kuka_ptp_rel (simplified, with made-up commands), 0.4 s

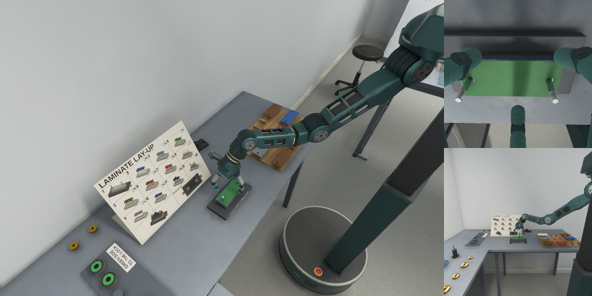R joints -59 43 51 10 -55 165, 370 519 66, -1 2 -100, -32 -95 -1, 87, tips 0 -51 152, 44 25 152, -47 27 153. Torso joints 811. Base. Camera -84 947 934, 52 -46 -72, -66 -75 -1

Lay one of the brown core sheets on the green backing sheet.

PTP_REL {A1 7.22, A2 -16.33, A3 30.72, A4 5.30, A5 -3.83, A6 -7.45}
GRIP(103.0)
SET_thumb({thumb_x 0.0, thumb_y -2.8, thumb_z -0.1})
SET_index({index_x 2.8, index_y 1.5, index_z 0.1})
SET_middle({middle_x -0.4, middle_y 0.4, middle_z -0.9})
